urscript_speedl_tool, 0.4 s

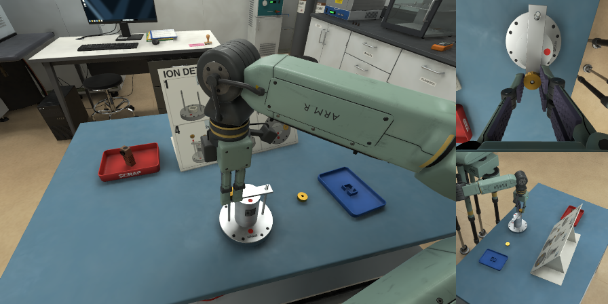R 2 355 303, 0 100 0, 29 0 -96, 23. Base. Head -9 40. Camera 489, 0 64 77, 100 0 0

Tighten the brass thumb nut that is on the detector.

speedl(in_tool([0.000, -0.001, 0.000, 0.00, 0.00, 0.02]), a=5)
rq_move(176)
set_base([0.000, 0.000, 0.000])
set_head([0.00, 0.00])
